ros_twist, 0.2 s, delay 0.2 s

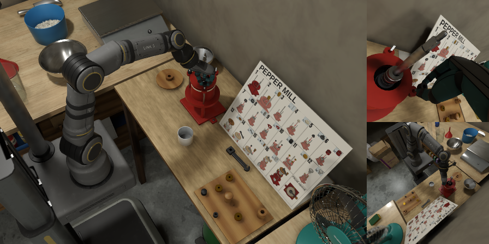R 525 7 207, 0 -2 -100, 74 -67 2, 4, tips 13 27 104, 14 50 105, 6 38 52. Base. Camera -2 -683 1183, 31 49 -81, 84 -54 0

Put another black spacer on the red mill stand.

twist: {linear: {x: 0.000, y: 0.000, z: 0.000}, angular: {x: 0.00, y: 0.00, z: 0.00}}
gripper: {position: 0.000}
thumb: {thumb_x: 0.000, thumb_y: 0.000, thumb_z: 0.000}
index: {index_x: 0.000, index_y: 0.000, index_z: 0.000}
middle: {middle_x: 0.000, middle_y: 0.000, middle_z: 0.000}
cmd_vel: {linear: {x: 0.000, y: 0.000}, angular: {z: 0.00}}
